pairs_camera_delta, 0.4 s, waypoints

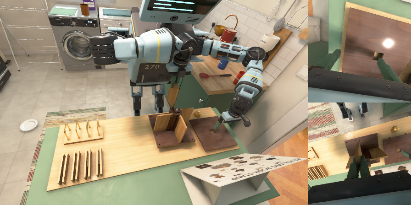R 99 -88 735, -13 70 70, 96 -9 26, 7. L 426 148 899, -13 70 70, -96 9 -27, 104. Base. Camera 749, 13 -70 -70

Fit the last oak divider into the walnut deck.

R: position x=-9 y=+47 z=+46 grip=-7
